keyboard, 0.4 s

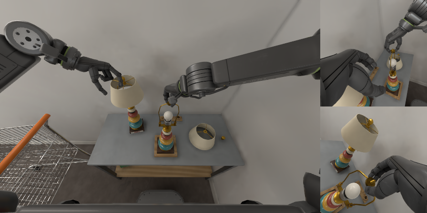R 43 331 321, -2 100 3, -49 -4 87, 17, tips 12 24 104, 19 54 105, 5 53 105, -8 36 47, -18 35 43. L -165 232 297, 36 88 -32, -67 1 -75, 47, tips 12 -9 105, 20 -69 105, 5 -69 105, -8 -34 55, -18 -32 50. Base. Head 0 48. Camera 807, 0 74 67, 100 0 0

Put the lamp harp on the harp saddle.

R> a1 f20 x15
